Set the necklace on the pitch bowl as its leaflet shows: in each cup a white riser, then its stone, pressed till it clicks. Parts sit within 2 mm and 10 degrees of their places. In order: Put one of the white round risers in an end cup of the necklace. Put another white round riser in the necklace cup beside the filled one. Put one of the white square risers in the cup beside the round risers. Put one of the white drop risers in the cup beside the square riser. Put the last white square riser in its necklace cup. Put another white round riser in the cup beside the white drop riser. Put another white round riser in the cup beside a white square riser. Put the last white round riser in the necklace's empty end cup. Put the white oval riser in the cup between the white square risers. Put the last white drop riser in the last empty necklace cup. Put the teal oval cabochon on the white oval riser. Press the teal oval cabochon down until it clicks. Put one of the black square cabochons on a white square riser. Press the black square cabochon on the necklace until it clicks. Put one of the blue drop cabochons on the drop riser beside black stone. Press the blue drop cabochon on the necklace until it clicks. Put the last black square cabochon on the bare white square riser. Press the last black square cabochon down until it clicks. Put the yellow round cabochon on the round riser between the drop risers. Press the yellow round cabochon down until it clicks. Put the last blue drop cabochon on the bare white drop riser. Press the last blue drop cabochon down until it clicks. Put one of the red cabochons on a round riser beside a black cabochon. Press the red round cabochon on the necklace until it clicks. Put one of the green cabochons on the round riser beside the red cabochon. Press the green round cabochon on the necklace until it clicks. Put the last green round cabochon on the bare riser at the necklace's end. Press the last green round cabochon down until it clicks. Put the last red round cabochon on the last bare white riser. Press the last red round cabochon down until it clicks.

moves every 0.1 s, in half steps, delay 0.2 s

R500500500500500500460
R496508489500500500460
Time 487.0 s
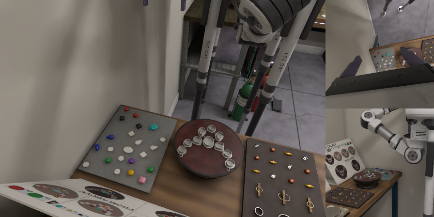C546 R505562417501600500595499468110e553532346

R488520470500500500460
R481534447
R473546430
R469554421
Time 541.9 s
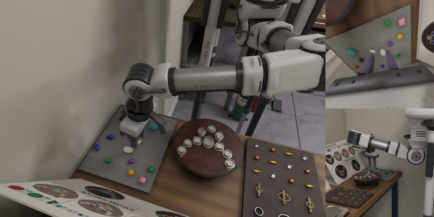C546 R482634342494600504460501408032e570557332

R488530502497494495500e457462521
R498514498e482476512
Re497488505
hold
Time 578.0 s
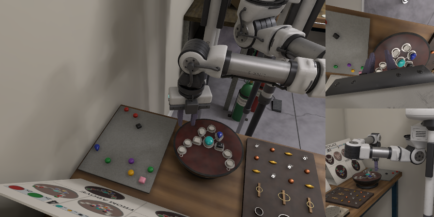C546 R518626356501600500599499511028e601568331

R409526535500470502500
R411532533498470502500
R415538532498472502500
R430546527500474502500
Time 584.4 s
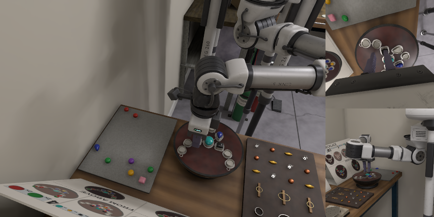C546 R529627338501600501533499594023e619565338

R500516500
hold
hold
R500504500
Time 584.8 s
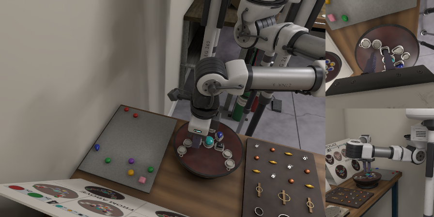C546 R529627338501600501533499594022e619565338

R496496499
R481488496
R461484490500498500506
R435490481500494500500
R415498475500488500500
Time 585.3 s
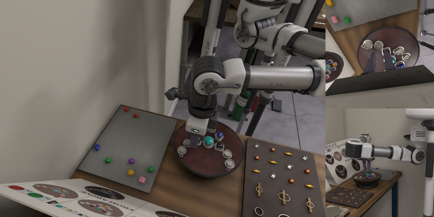C546 R525625337501600501532499595023e615564336

R409506474498470500500
R409512474498454500500
R408520472498446500500
R409526474498444500500
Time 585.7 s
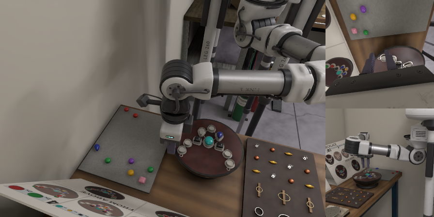C546 R507626331501600501513499599028e596564331

R411536476498444500500
R417542476498446502500e422530496
R435550481498448502500
R454554485500454500500
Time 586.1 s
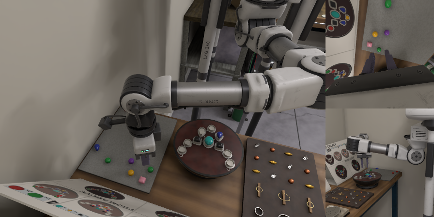C546 R488633325501600500473500596028e577567329

R474544491500468500500
R489532496498482500500
R498514498498492502500
R500504500
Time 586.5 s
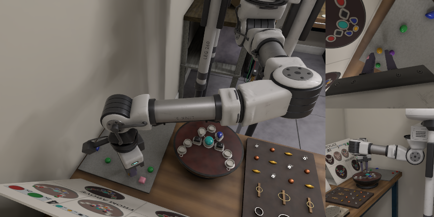C546 R481643323501600500450500587028e570572329

hold
hold
R500514500
R500524500500500500485
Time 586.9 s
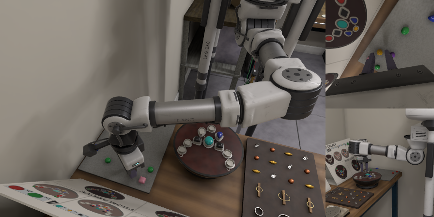C546 R481643323501600500449500586028e570572329

R500520500
hold
hold
hold
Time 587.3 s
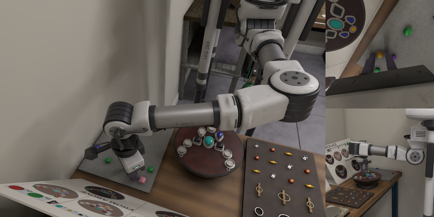C546 R481647323501600500449500586028e570574329

hold
hold
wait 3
R507476503500494500500
R516450507500488500500
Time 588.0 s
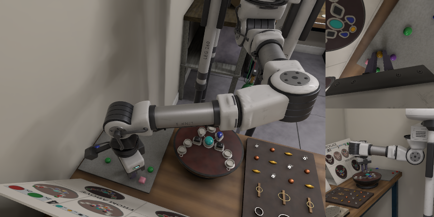C546 R481647323501600500449500586018e570574329

R539434519500478500500
R563432530500468500500
R583442538500464500500
R591454544502464500500
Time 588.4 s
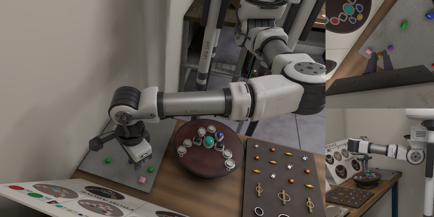C546 R491633328500600499434500575018e579566329

R597468545502462500500
R600476547502462498500
R600484549502464498500
R602490548502464500500
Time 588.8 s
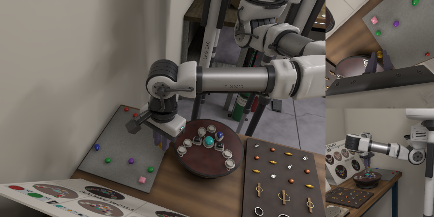C546 R509626337500600499418500557018e599558333

R602496546502462500500
R602500546502462500500
R591504542502466500500e587496545
R577510537502470498500
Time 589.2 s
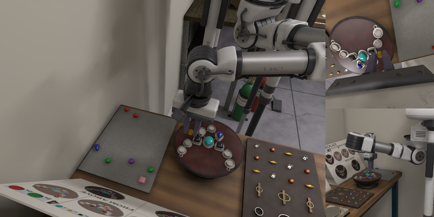C546 R533625348500600500404500529018e620554341

R552512526502478498500
R531514514500488500500
R513508505
hold
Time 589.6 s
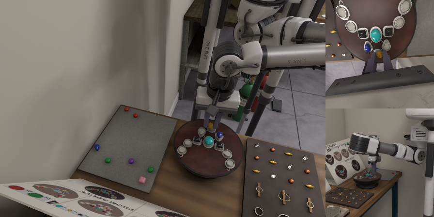C546 R543627353500600500401500517018e631554348

hold
hold
R500506500
R502512500
R500510500502498500500
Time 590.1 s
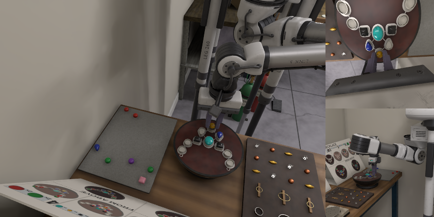C546 R543628353500600500401500516018e632554348

R500504500502498500510
R500500500500500500505
hold
hold
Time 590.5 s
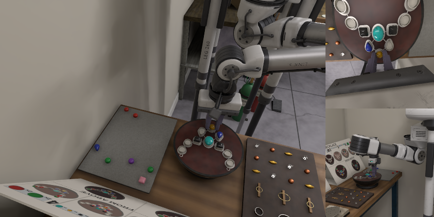C546 R543629353500600501401500516026e632555348

hold
hold
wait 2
R500490500
R498482500
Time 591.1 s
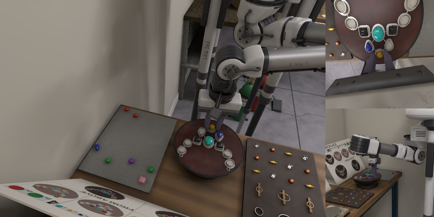C546 R543629353500600500401500516023e632555348

R484486503
R473494506
R478504504
R492512500
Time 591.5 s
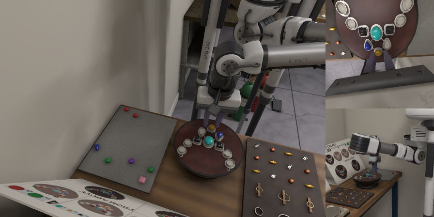C546 R540626354500600500401500516023e629553347

R500514500
R502514500
hold
R502514500
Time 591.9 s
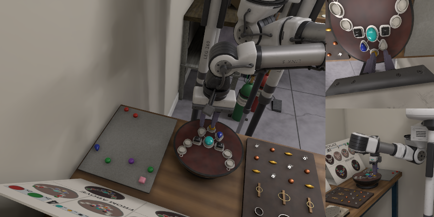C546 R539627354500600500401500516022e627553346

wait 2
R500504500
R496496501
R479490498502496500500
R456484497504490499500
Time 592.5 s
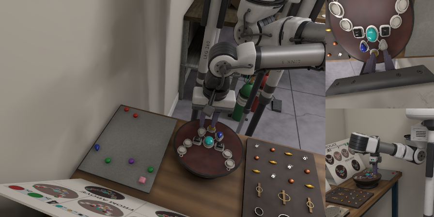C546 R539627354501600500401501516023e627553345

R427488495508484500500
R407494495512478500500
R397500495514474499500
R397500495515472501500e403520465
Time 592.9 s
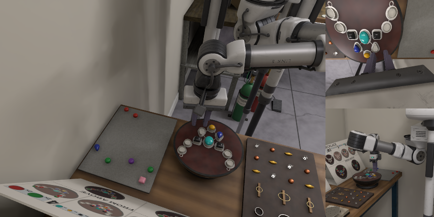C546 R528625353501600505400500507023e613552339

R397504495515472503500
R398506493513472503500
R398508493513474503500
R398510493513474503500
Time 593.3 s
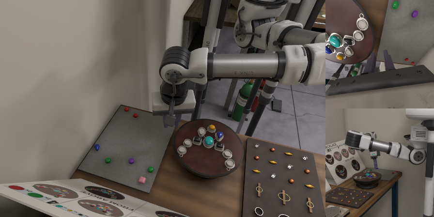C546 R503626351498599517401501484023e593556332

R398512493513472503500
R398516493511472506500
R399518494511472506500
R401522494512472508500
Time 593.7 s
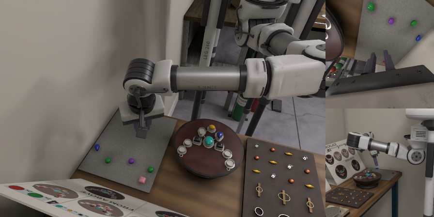C546 R484628350493597524406502467023e575562330

R402528492512474508500
R406534491512474508500
R419540494510474508500
R438542495508476509500
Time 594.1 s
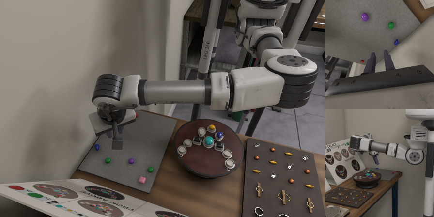C546 R463633348484594531414502449023e560569331

R462538496506484507500e484540501
R485530497503490505500e498526498
R496516499e506510499
Re504502499
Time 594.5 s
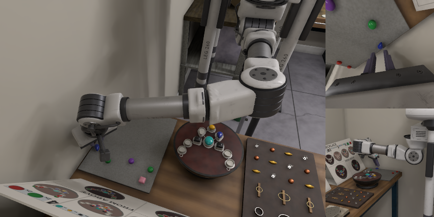C546 R451641347475591533422501437023e555576332

hold
hold
R498504502500498500500
R495504503500494500500
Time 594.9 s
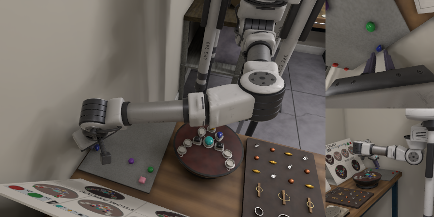C546 R451643347474591533423500436023e556577332

R496512503
R498520500
R500516500
hold
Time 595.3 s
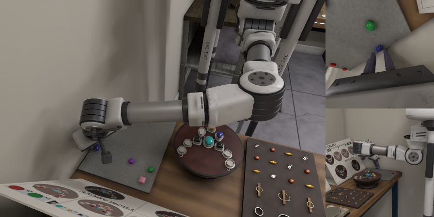C546 R450644348473591532425501434023e555578332

hold
R500500500500500500490
hold
R500502500
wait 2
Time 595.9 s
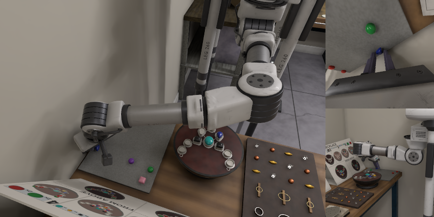C546 R450646348473591532425501434023e555578332

hold
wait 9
R512478500500504500500
R529456502500508500500
R560446502500512500500
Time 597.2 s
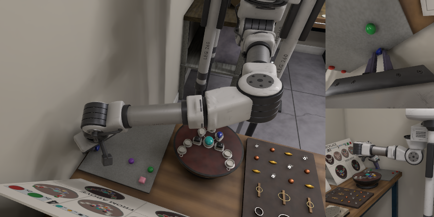C546 R451645348473591532424501435017e556577332

R587448504500518500500
R603456503502522500500
R608464506502522500500
R609472506502522498500e591492495
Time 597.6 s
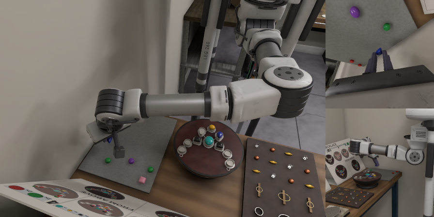C546 R467634348476591535417500445017e571571329

R611476505500524498500e590498500
R613480505502524498500e593498505
R613484505502522500500
R613486505502522500500
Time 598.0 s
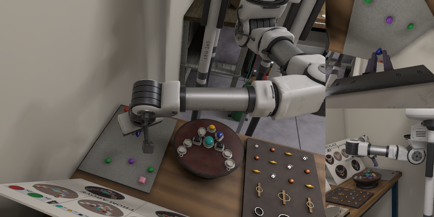C546 R491628350483591538409500459017e591569329

R613488505500522498500
R613492505500522498500
R611494505502522498500
R601498506502522500500
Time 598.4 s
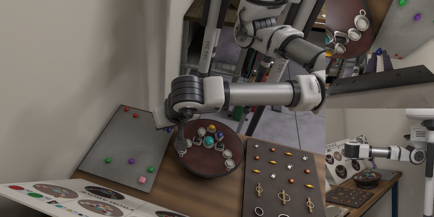C546 R515625351489591540404500474017e611568334

R587502504502520500500
R562508502502514500500
R537510501
R516508501500502498500
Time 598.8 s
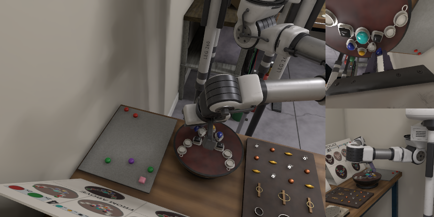C546 R533626352494590542401500487017e625569340

hold
hold
hold
R500504500
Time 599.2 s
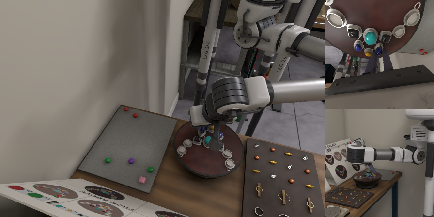C546 R535627352496590542401501488017e627569341

R500508500e500516498
R500508500e498512498
R500504500500500500510
R500502500500500500504
hold
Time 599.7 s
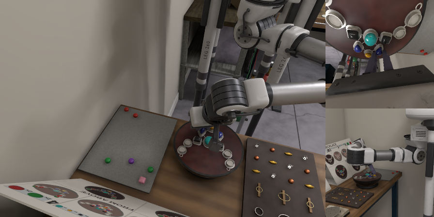C546 R535628352496590542401501488017e627571341

hold
R500500500
hold
hold
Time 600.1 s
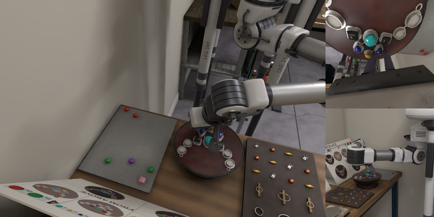C546 R535628352496590542401501488021e627571341

R500494500484500499500
R498488500469500496500
R493488495460500496500
R485494489460500496500
R481498488460500496500
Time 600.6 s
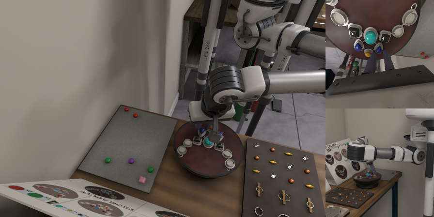C546 R534626352498597525401501488021e626563342

R481502490464500495500
R488506492477500497500
R497512496
R500514500
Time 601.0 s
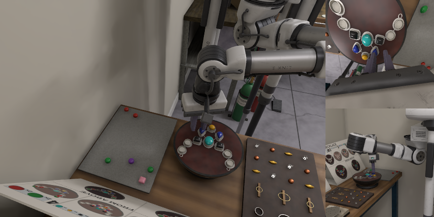C546 R531627349501600501401501488021e619554341

R500514500
R500514500
hold
hold
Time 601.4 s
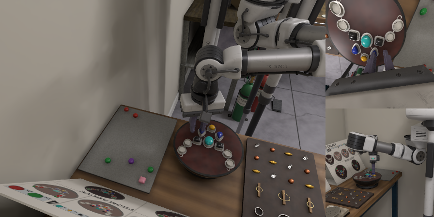C546 R531627349501600500401501487021e619554341

R500504500
R498496502500500500500
R484490511500498500500
R464484524502494502507
R441488539507488503500e442502475
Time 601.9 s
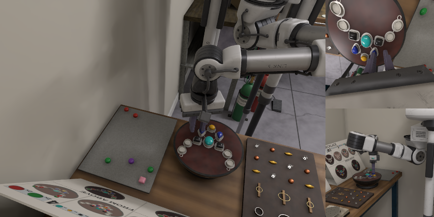C546 R530626350502600500401502487021e617553340

R427494550511484502500
R420500556511482502500
R418504556511480504500
R418506556511480504500
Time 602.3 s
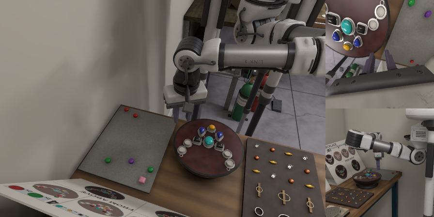C546 R515625360500600506403501476028e602553335

R419510554511480504500
R419514554509482504500e416516489
R419514554509482506500e419522492
R419518554509482506500
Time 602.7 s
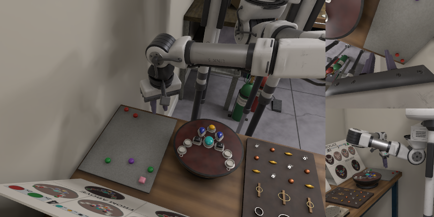C546 R498627371496599512407501463028e583554332

R421524553509480506500
R423530553509480506500
R427534550509482506500
R437542542508482507500
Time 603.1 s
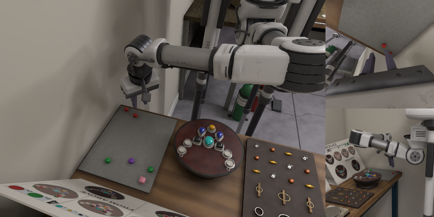C546 R481632383491598518414501450028e566559332

R453546530508484507500
R473540518505490505500
R489528506503494504500
R498514502
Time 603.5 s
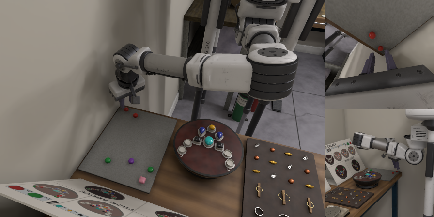C546 R470641390485596522419501441028e556564333

R500504500
hold
hold
R498512500
R496524501500500500486
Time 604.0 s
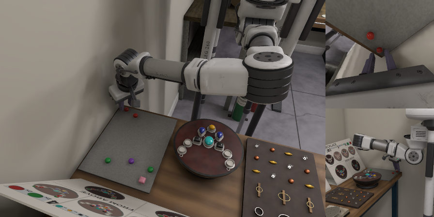C546 R470643390484596522420500440028e555565333

R498520500
hold
hold
R500500500
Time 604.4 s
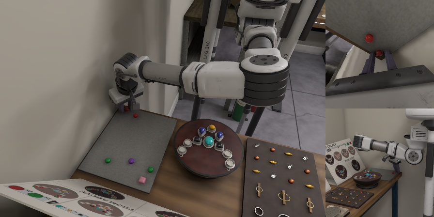C546 R469646390484596522420501440028e554567333

hold
hold
R500500500500500500496
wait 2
R509480494
R521460483500502500500
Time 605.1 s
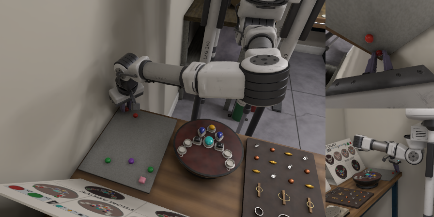C546 R469646390484596522420501440017e554567333

R544450466500504500500
R564452452500504500500e585480486
R576458445500504500500e601488487
R580464443500506498500
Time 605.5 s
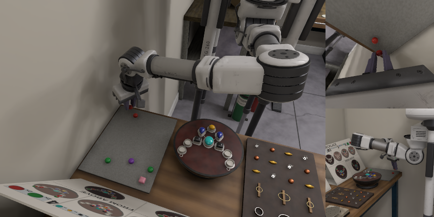C546 R480636382484596522419500442017e567562331

R582470440502506498500
R581476438502506500500
R581480438500504500500
R582482440500504498500
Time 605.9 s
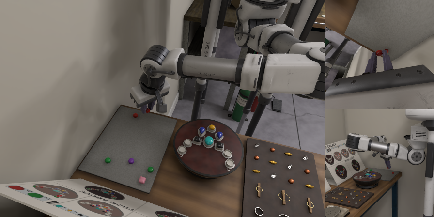C546 R495630371485596523417500445017e590561331

R583482438500506498500
R583486438e595510525
R583488438500504500500e588516529
R583490438500506500500
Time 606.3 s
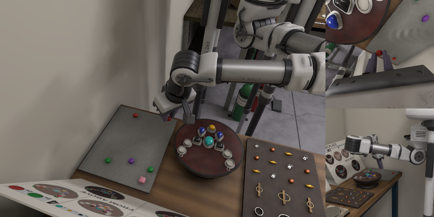C546 R513626358486596524415500447017e611561335

R583490438500506498500
R583492438500504498500
R583496438500504500500
R583500438500506500500
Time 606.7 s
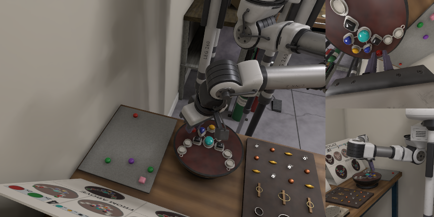C546 R531624345487596525413500451017e628563343

R575506446
R562510454500504498500
R542514467
R525516481
